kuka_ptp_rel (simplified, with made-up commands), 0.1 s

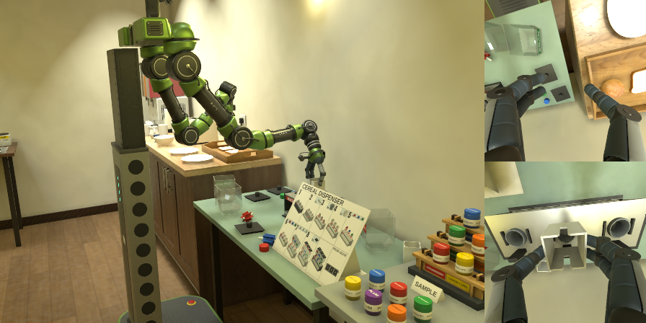R joints 1 31 65 -40 -95 -94, 649 -300 956, -1 0 -100, 1 100 0, 52, tips 0 -35 145, 12 35 146, -12 35 146. L joints 11 16 120 -36 -109 -140, 506 367 1131, 0 0 -100, 32 95 1, 59, tips 0 38 145, 12 -38 146, -12 -38 147. Torso joints 745. Base. Camera -431 -1948 1494, 39 89 -22, 91 -41 -4

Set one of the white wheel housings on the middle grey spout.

R: PTP_REL {A1 0.01, A2 0.08, A3 -0.47, A4 0.01, A5 0.30, A6 0.23}
R: GRIP(37.1)
L: GRIP(59.5)
